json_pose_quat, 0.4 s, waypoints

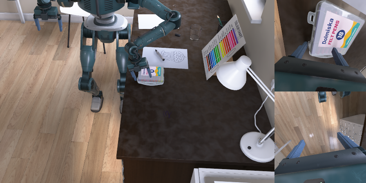R 399 -222 1064, -1 -1 -100, 0 100 -1, 110. L 443 288 783, 1 32 -95, 1 95 32, 83. Base. Camera 1757 321 1937, -72 -4 -70, -6 100 1
{"right": {"position": [0.399, -0.222, 1.064], "rotation": [0.003, 0.000, -1.000, 0.003], "gripper": 0.110}, "left": {"position": [0.443, 0.288, 0.783], "rotation": [0.005, 0.006, 0.987, 0.161], "gripper": 0.083}, "base": [0.000, 0.000, 0.000]}

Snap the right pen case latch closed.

{"right": {"position": [0.400, -0.221, 1.064], "rotation": [0.004, 0.000, -1.000, 0.004]}, "left": {"position": [0.442, 0.291, 0.776], "rotation": [0.003, 0.006, 0.988, 0.155], "gripper": 0.073}}
